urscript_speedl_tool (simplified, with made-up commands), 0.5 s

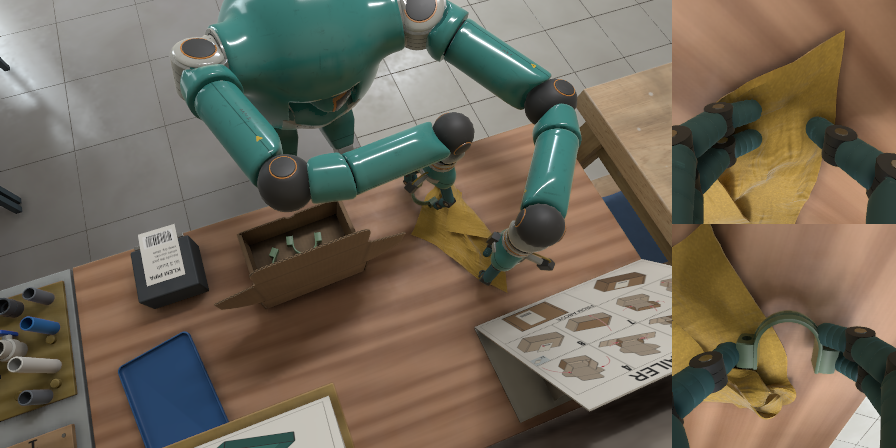R 211 828 395, 1 100 -1, -67 1 74, 58, tips 0 -39 145, 12 30 146, -12 42 147. L 342 848 234, 0 100 0, -51 0 -86, 30, tips 0 24 145, 12 -23 146, -12 -23 146. Base. Camera 1646, 1 93 36, 100 -1 0

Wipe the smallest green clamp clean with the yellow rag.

right: speedl(in_tool([0.011, -0.178, 0.037, 0.00, 0.00, 0.00]), a=5)
right: rq_move(168)
right: set_thumb([0.000, 0.000, 0.000])
right: set_index([0.000, 0.000, 0.000])
right: set_middle([0.000, 0.000, 0.000])
left: speedl(in_tool([0.000, 0.000, 0.000, 0.00, 0.00, 0.00]), a=5)
left: rq_move(184)
left: set_thumb([0.000, -0.002, 0.001])
left: set_index([0.000, 0.000, 0.000])
left: set_middle([0.000, 0.000, 0.000])
set_base([0.000, 0.000, 0.000])
